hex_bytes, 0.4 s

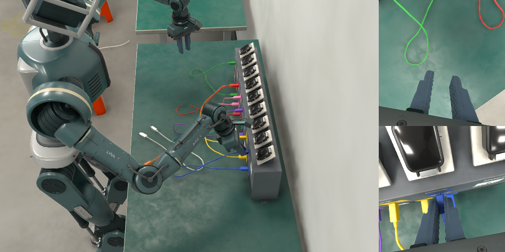R 148 1306 1138, 46 89 2, 4 0 -100, 9. L -50 1248 1630, 6 100 -6, -80 1 -60, 24. Base. Camera 1427, -2 72 69, 100 2 0

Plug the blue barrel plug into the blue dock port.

85F8048437FA8267FDFFF800800800800800800C8A7FC7FF7FF
